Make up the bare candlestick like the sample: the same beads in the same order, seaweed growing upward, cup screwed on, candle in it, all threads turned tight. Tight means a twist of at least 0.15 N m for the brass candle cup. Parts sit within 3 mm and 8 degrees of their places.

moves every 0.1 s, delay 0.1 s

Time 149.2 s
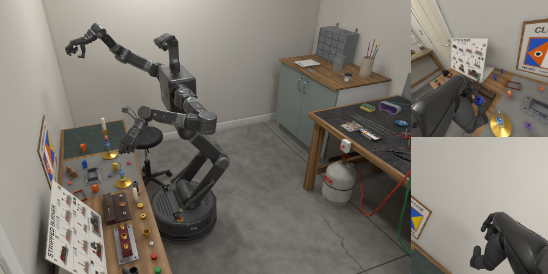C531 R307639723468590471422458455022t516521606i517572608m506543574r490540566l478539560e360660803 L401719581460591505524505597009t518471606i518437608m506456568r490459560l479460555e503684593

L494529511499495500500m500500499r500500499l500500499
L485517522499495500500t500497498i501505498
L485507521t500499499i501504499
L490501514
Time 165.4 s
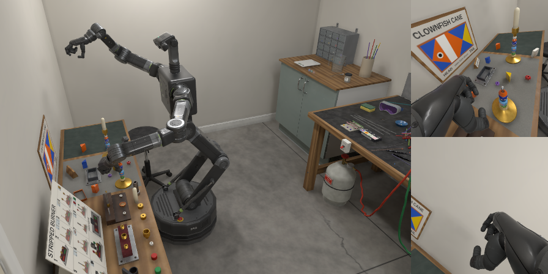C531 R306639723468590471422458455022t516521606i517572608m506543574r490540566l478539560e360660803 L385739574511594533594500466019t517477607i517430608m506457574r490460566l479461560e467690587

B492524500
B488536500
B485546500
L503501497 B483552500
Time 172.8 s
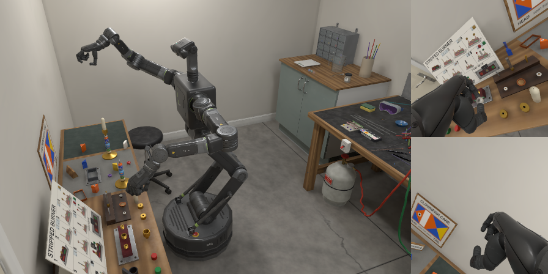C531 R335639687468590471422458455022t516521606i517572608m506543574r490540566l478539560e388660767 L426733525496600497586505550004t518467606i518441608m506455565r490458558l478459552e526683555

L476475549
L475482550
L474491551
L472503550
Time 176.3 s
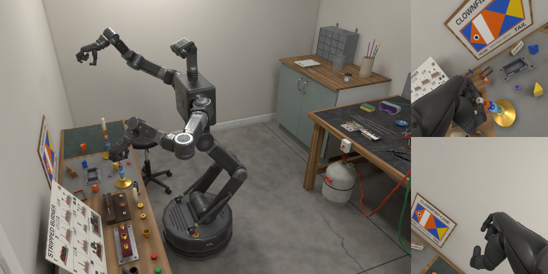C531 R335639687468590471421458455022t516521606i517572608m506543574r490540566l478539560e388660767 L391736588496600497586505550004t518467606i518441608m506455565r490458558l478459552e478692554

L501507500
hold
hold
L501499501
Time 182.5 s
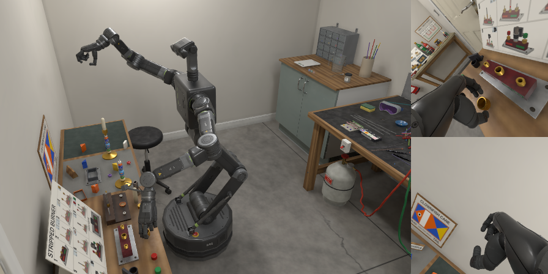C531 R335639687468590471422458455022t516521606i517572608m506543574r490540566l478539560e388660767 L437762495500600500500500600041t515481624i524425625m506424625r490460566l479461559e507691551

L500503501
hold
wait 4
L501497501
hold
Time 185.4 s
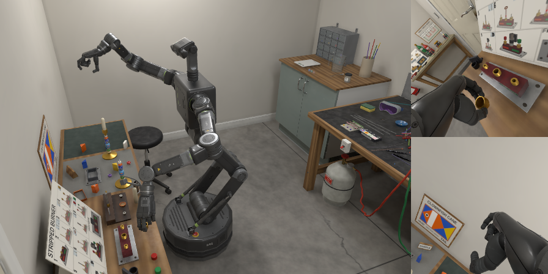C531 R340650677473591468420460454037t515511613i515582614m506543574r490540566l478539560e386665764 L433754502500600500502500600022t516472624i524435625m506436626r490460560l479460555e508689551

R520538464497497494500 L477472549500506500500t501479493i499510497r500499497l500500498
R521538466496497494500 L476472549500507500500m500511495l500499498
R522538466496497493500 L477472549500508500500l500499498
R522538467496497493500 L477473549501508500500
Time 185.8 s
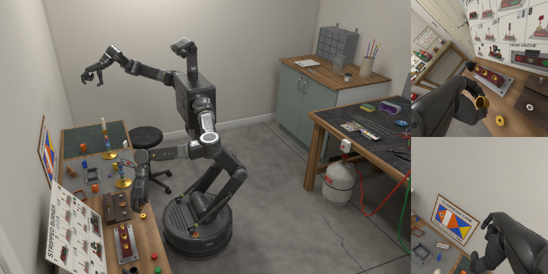C531 R347663664481591464419464453037t515511613i515582614m506543574r490540566l478539560e384669760 L425745518500600499510501600021t515472624i524436625m506436626r490459558l479460553e507689551

R521539467496497493500 L477473550501509499500i498509497r499499499l500499499e483496498
R522539468496496493500 L477474550501510499500e478496499
R522539468496496492500 L477475550500510500500e478495499
R522538469496496492500 L478476551500511500500r500498499e476496500
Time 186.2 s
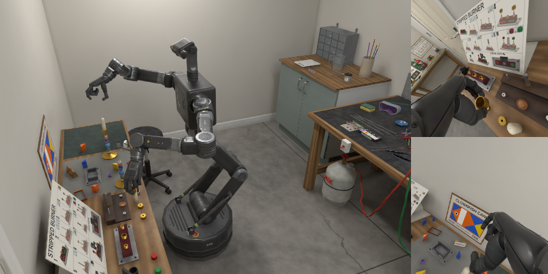C531 R355679650491591459418470451037t515511613i515582614m506543574r490540566l478539560e381677754 L416735537500600500522500598021t515472624i524436625m506436625r490458556l478459551e500688551

R523542469497496492500 L478479553500511500500
R522540470496496492500 L478481553500511500500
R522541471496496491500 L478483554501510500500
R521543472496497491500 L479484554501510500500
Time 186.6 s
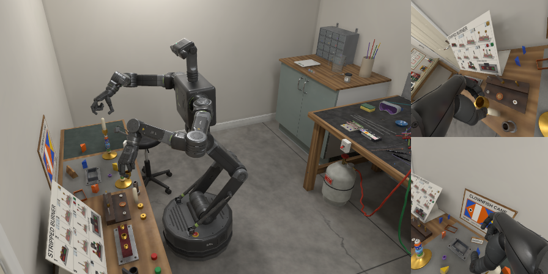C531 R364694637503589454418476448037t515511613i515582614m506543574r490540566l478539560e380686746 L408727557500600499535501594021t515472624i524436625m506436625r490457556l478458551e490687551

R520544472496496491500 L480486554500509500500
R519546473496496491500 L481488551500508500500
R517546474495496491500 L485491540500505500500
R515547474495496491500 L490493529500504500500e477496508
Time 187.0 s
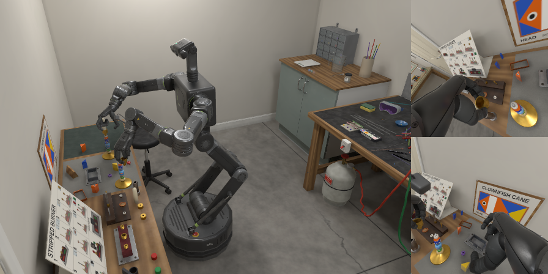C531 R373714624518584450418485444037t515511613i515582614m506543574r490540566l478539560e381701738 L399722580500600500548500588021t515472624i524436625m506436625r490457556l478458551e472687555

R514548474496496490500 L496496516
R512548475496496490500 L499497507
R509550476496496491500
R506550477496496491500
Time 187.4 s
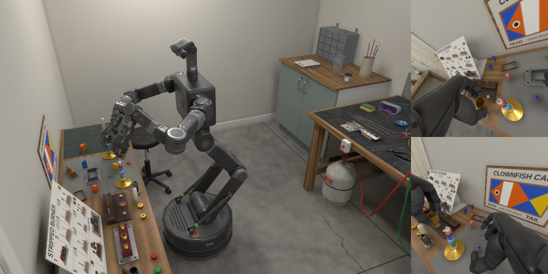C531 R378731614531579447420492441037t515511613i515582614m506543574r490540566l478539560e384710733 L397721585500600500550500587021t515472624i524436625m506436625r490457556l478458551e469686556

R503549479496497491500
R501547480497497492500
R500537485498498494500
R500525490498499496500
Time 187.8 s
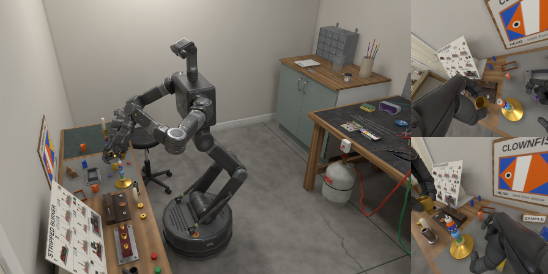C531 R380750605543572445422498437037t515511613i515582614m506543574r490540566l478539560e388719725 L397721585500600500550500587021t515472624i524436625m506436625r490457556l478458551e469686556

R500512496
hold
R500499501
R500499501500500500500
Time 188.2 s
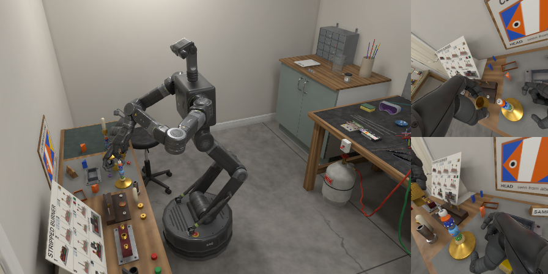C531 R380757602546569445423500436037t515511613i515582614m506543574r490540566l478539560e390722722 L397721585500600500550500587021t515472624i524436625m506436625r490457556l478458551e469686557

hold
hold
hold
R506502496 L493500505
R511506489 L486501509e487496505
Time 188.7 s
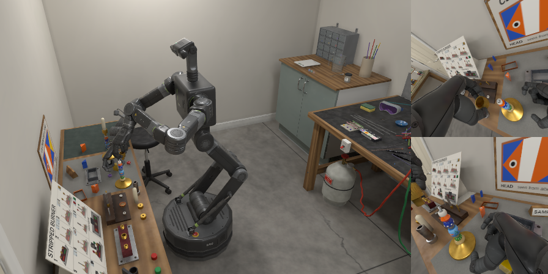C531 R380758602546569445423500436037t515511613i515582614m506543574r490540566l478539560e390722722 L397721585500600500550500587021t515472624i524436625m506436625r490457556l478458551e469686557

R516511483 L483502511e482493508
R517512481 L486502509e488492505
R519513481 L493504506
R518511482 L498504503
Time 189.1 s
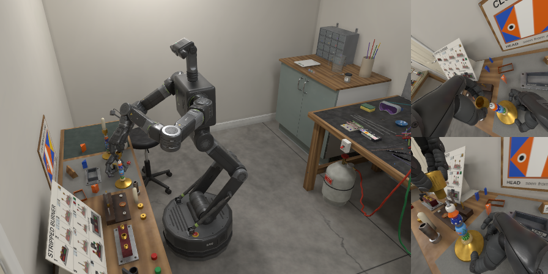C531 R385762595546569445423500436037t515511613i515582614m506543574r490540566l478539560e393724716 L391722588500600500550500587021t515472624i524436625m506436625r490457556l478458551e463684559

R514511487 L501506502
R509511492 L501506502
R504510497 L500503502
R501509500
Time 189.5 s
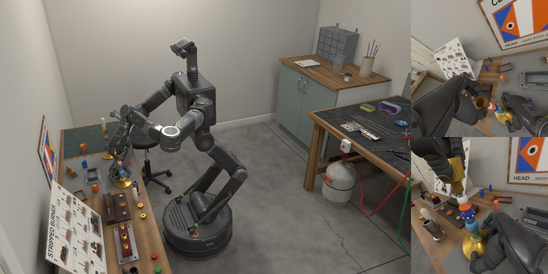C531 R390767589546569445423500436037t515511613i515582614m506543574r490540566l478539560e397727710 L391725588500600500550500587021t515472624i524436625m506436625r490457556l478458551e463685559

R501509502
R501509502 L501499501
Ri499501500
R501508501
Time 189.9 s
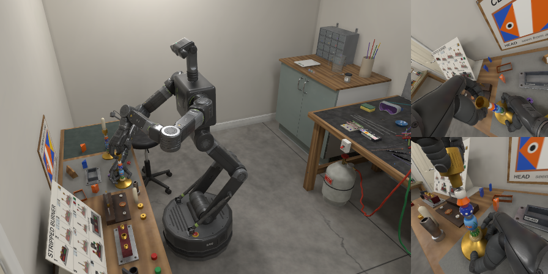C531 R390769589546569444423499436037t517511612i517582613m506543574r490540566l478539560e398728710 L391725589500600500550500587021t515472624i524435625m506436625r490457556l478458551e463685559

Rt498500500i498501500
Rt497500501i497501501
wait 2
Rt497500501i497501501
hold
Rt497501501i497502502 L499499500
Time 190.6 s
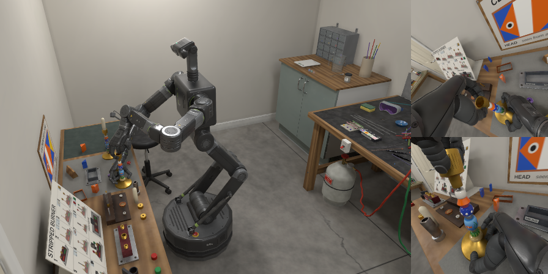C531 R390769589546569444423499436037t516511612i516582613m506543574r490540566l478539560e398727709 L391725589500600500550500587021t515472624i524435625m506436625r490457556l478458551e463685559

Rt497501501
Rt496501501
Ri497503501 L500499501
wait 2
L500500501
Ri498503501 L500501501
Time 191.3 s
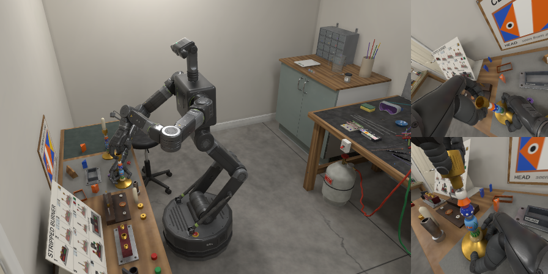C531 R390768589546569444423499436037t515511613i515581613m506543574r490540566l478539560e398727709 L391725588500600500550500587021t515472624i524435625m506436625r490457556l478458551e463685559

L500502501
Ri498504501 L500502500500509500500
Rt496501500 L500500500500525500500t502480494i498511497m500511496
L501500500500537500500
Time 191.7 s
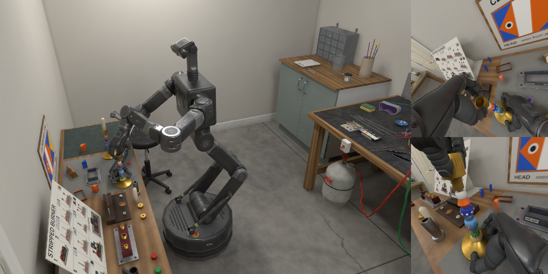C531 R390768589546569444423499436037t515511613i515582613m506543574r490540566l478539560e398727709 L390726589500600500553500585021t515472624i524435625m506435625r490457556l478458551e464685559

Rt496501500 L501500500500543500500
R501509502i498504501 L501501501500544500500e538498488
L501501501500544500500
L501500501500544500500
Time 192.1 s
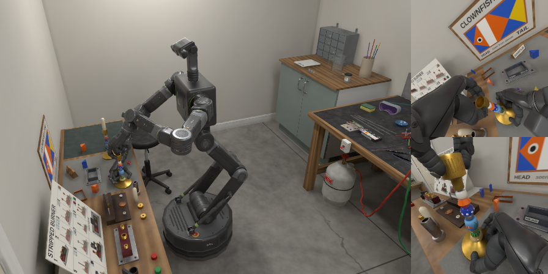C531 R390768589546569444423499436037t515511612i515582613m506543574r490540566l478539560e398728709 L391726588500600500589500546022t516472624i524435625m507435626r490457556l478458551e477686554

L501501501501544499500
L501501501501544499500
Ri498505501 L501501501501544500500
L501501501500545500500
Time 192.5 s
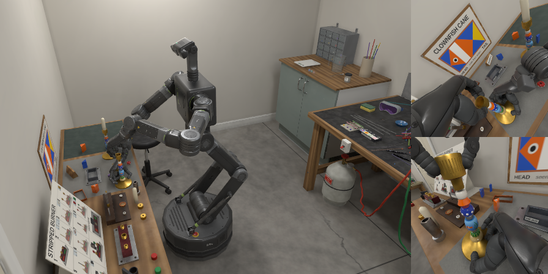C531 R390768589546569444423499436037t515511612i515582613m506543574r490540566l478539560e398728709 L391726588500600500599499490021t516471624i524435625m507435626r490457556l478458551e485686552

L501500500500544500500
L501501501500544499500
L501501500501544499500
L501501501501545499500e470503508
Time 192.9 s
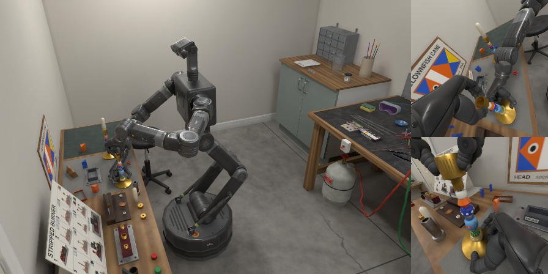C531 R390769589546569444423499436036t515511612i515582613m506543574r490540566l478539560e398728709 L391726588500600499572500431022t516471624i524435625m507435626r490457556l478458551e479689553

L501501500500545499500
Ri499505501 L501500500500545499500
L501500500500544499500
L501500500500544499500
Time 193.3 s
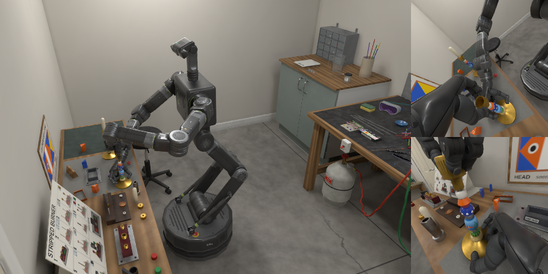C531 R390769589546569444423499436036t515511612i515582613m506543574r490540566l478539560e398727709 L391726588499600500528500404021t516471624i524435625m507435626r490457556l478458551e469689557

L501500500499544500500e463495519
L501500500499544500500
Ri498505501 L501500500499544500500e466486521
L501500500500544499500e469477522
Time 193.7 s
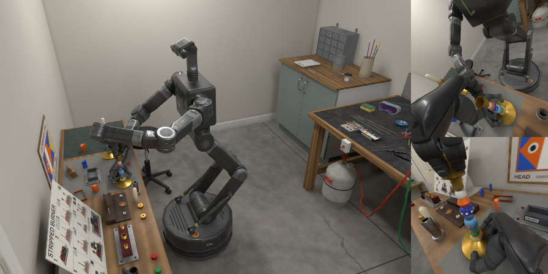C531 R390769589546569444423499436036t516512612i516583613m506543574r490540566l478539560e398728709 L391726588499600500470500405022t515472624i524435625m507435626r490457556l478458551e455688564

Ri497505501 L501500500499543499500e474469521
Rt495500500e502503500 L501500500499543500500e476461523
L501500500499544500500e480460524
Ri497504502 L500500499500535500500e486468520
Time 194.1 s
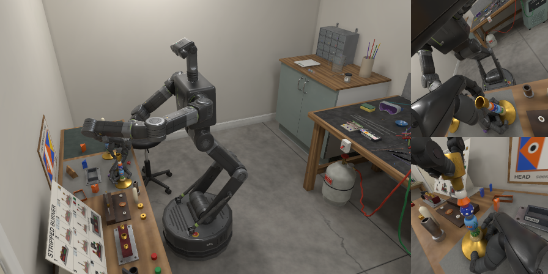C531 R390769589546569444423499436036t515512612i515583613m506543574r490540566l478539560e398728709 L391726588500600500422500438022t515472624i523436625m507436625r490457556l478458551e444677573

L501500499500519500500
Rt495500501 L501500499500506500500
hold
hold
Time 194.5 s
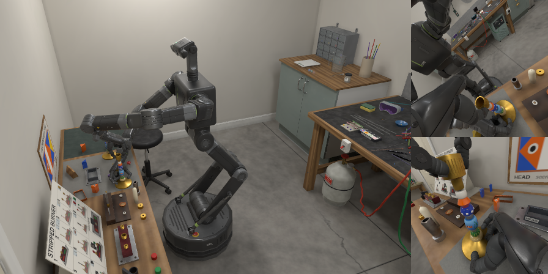C531 R390768589546569443423498436036t515512612i515583614m506543574r490540566l478539560e398728709 L391726588500600500406500466022t515473624i523436625m507436625r490457556l478458551e440669578

L501500500500498500500t501484496i499507498m499508497
Rt495499500 L500500500500497500500t500495499i500503499m500503499
L500501500500497500500t500501500i500499500m500499500
Ri498504500 L501501500499494501500
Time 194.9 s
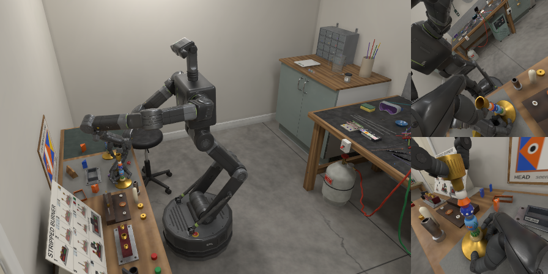C531 R390768589546569444423499436036t515512613i515582614m506543574r490540566l478539560e398728709 L391726588500600500407500464023t515473625i524436625m506435626r490457556l478458551e440669578

L502500501495479507500t501501500i500498500m500498500
L502499502490462514500t501502500i500497500m500498500e534488472
L503498504486450517500t501505500i500494500m500493500r500501501l500501501
L502498506484444515500t500505500i500494500m500492499r500501502l501502503e541482475
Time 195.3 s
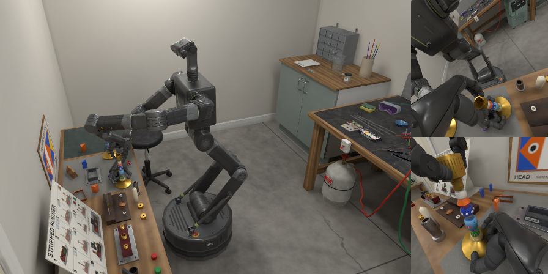C531 R390769589546569444423499436037t515511612i515582613m506543574r490540566l478539560e398728709 L391726588490599489424486436029t515476625i524432625m506432626r490457556l478458551e446668572

L500499506488441509500t500503500r500502506l501502505e532485483
L497498504494440504500m500499500r500501504e524488489
L495499502499439502500r500503504e521491491
L495499501500439501500r500502503l500500502e520490493
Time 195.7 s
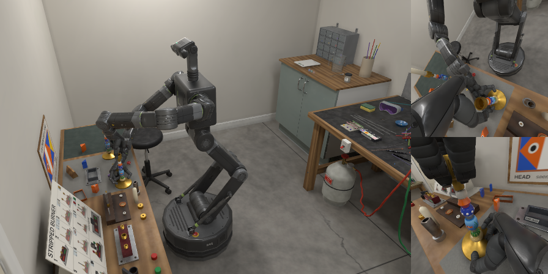C531 R390769589546569444423499436036t515512612i515583613m506543574r490540566l478539560e398728709 L391726589501595468502468405038t515480625i524427625m506426625r490459561l479461556e461661564

L496498500501438501500r500501503e520488494
Rt496499500 L497498499501438501500l500500502e518484497
L497499499500439501500r500500502
L498499499500439500500r500500502l500500502
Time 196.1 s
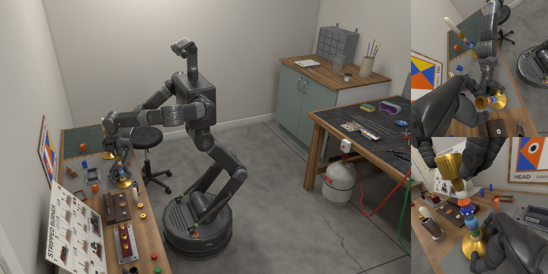C531 R390769589546569444423499436037t515511612i515583613m506543574r490540566l478539560e398728709 L390726588521595477565469430038t515480625i524427625m506427625r490461564l478461558e466657563

L498499499500439500500r500499501e507474509
L499499498500439500500r500499501
L499499497500440500500
L500499497500440500500e497484510
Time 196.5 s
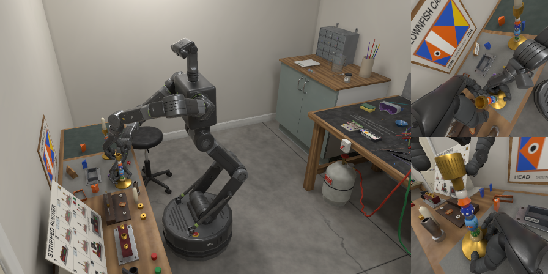C531 R390769589546569444423499436037t515511612i515583613m506543574r490540566l478539560e398728709 L391726588531595500595469500038t515480625i524427625m506427625r490460566l478461560e469648565

L501499498500441500500e495501501
L501500498500439500500e493516494
L501500498500439500500e490524492
L502500498500438500500e487525494
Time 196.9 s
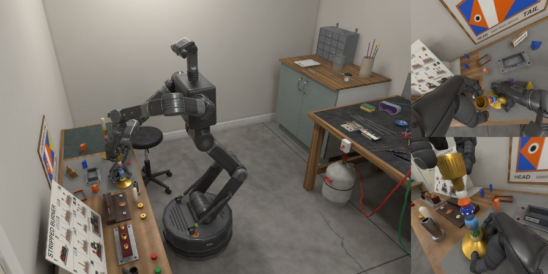C531 R390769589546569444423499436037t515512612i515583613m506543574r490540566l478539560e398728709 L391726588522595523566469568038t515480625i524427625m506427625r490460566l478461560e467646567

Ri499503502 L502499499499438500500
L503499500499441500500
L502499502500460500500
L500499502500482500500
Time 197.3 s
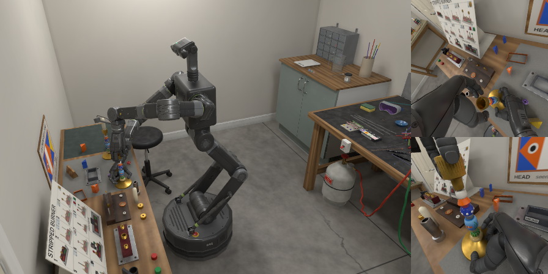C531 R390769589546569444423499436037t515511612i515582614m506543574r490540566l478539560e398728709 L391726588499595531497469595038t515480625i524427625m506427625r490460566l478461560e462652567

Rt495500500i498503501 L500500501
hold
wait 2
Lt500497500i500502500m500503500
Rt495501500i497504501 Lt500494500i500505500m500505500
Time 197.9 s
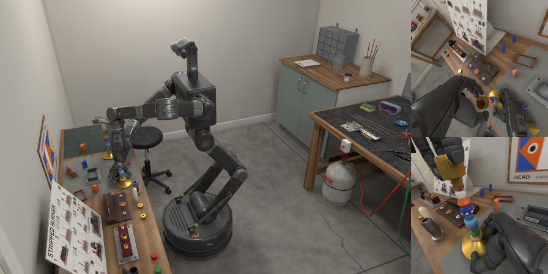C531 R390769589546569444423499436037t515511612i515582614m506543574r490540566l478539560e398728709 L391726588496595531490469595038t515480625i524427625m506427625r490460566l478461560e460652568

Lm500505500
Lt500495500i500505500m500506500
Lt499500500i500505500m500505500
Li500501500m500506500
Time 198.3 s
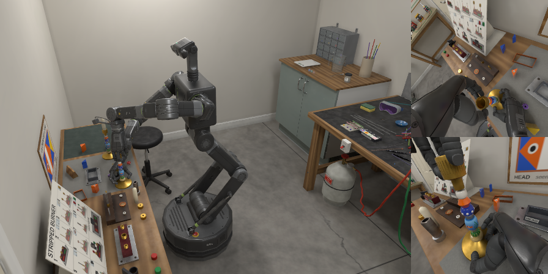C531 R390769589546569444423499436037t515512612i515583614m506543574r490540566l478539560e398728709 L391726588496595531490469595028t515475625i524432625m506432626r490460566l478461560e460652568

Ri498503501 Lt500495499i500501500m500501499
Lt501489498i499503499m500502498r500500498l501500498
L499499501500502500500t501489498m500502498r500500497
L498499501500522500500i499504499m500503499r500500497l501500497
L496499501500545500500i500505499m500504499r500500497e513504491
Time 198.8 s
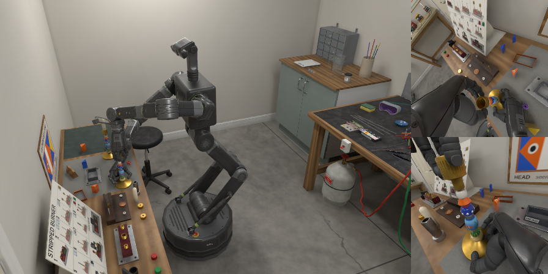C531 R390768589546569444423499436037t515512612i515583613m506543574r490540566l478539560e398728709 L391726588497595531491469595026t515474625i524433626m506434625r490460564l479461558e460652568

L496499501500561500500r500500497l501500498e518506488
L496499502500565500500t501491498m500505499r500500497l500500498e518510487
L496499503500566500500t501490498i499506499r500500497l500500498e517513487
Ri499503501 L497499504500565500500t502489497m500506498r500500497l500500498e513514489
